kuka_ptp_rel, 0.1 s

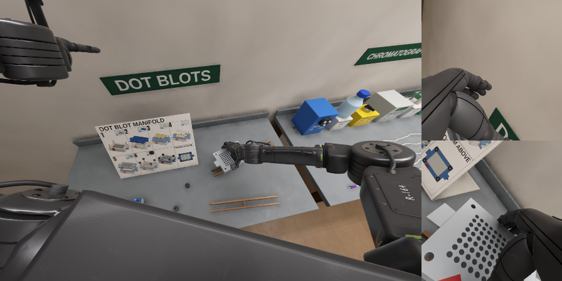R joints 71 28 -114 102 26 -40 66, 453 -6 126, 0 0 -100, 74 68 0, 81, tips 12 -22 98, 18 98 99, 4 97 101, -10 97 98, -23 89 85. L joints 20 133 -14 142 -128 71 3, 425 432 579, 89 9 -45, 12 -99 4, 81, tips 13 10 103, 18 -89 104, 3 -90 105, -11 -90 102, -24 -88 86. Torso joints 871. Base. Camera 123 17 749, 54 12 -83, 22 -98 0

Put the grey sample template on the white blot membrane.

R: PTP_REL {A1 -0.05, A2 -0.03, A3 0.07, A4 0.32, A5 -0.23, A6 -0.41, A7 0.17}
L: PTP_REL {A1 0.78, A2 0.07, A3 -0.72, A4 0.21, A5 -0.11, A6 -0.25, A7 -0.14}
SET_base({forward -5.0, left 4.0, turn_left 0.20})
